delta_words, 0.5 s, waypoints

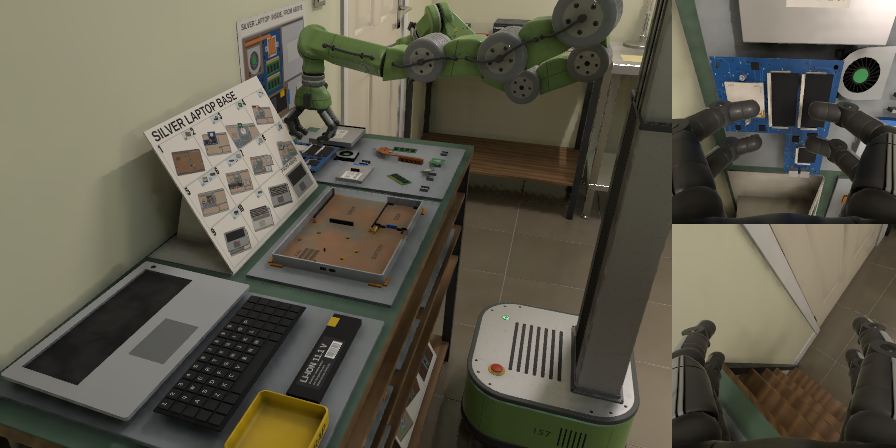R 174 433 1837, -45 70 55, 89 36 28, 126, tips 18 -74 147, 18 74 147, -18 74 147, -18 -74 147. L -69 529 1465, -4 100 1, 93 5 -35, 41, tips 18 28 130, 18 -29 131, -18 -29 131, -18 29 130. Base. Camera 1392, 0 47 88, 100 1 0

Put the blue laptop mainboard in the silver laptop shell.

R right 0t500500500i500500500m500500500r500500500 L left 1 down 37 near 1 tipaway 0 open 1t500500500i500500500m500500500r500500500 B500500500
